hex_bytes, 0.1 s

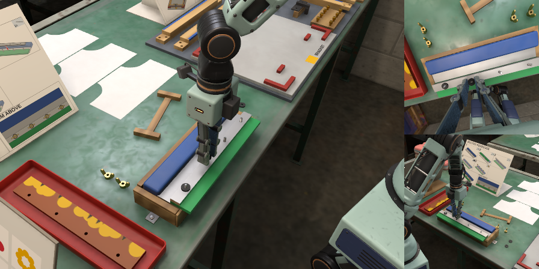R 44 597 552, 0 100 -1, 53 0 85, 19. Base. Camera 1520, 4 70 71, 100 -5 0

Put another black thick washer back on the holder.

7FD7FF817800800800FFF800800800
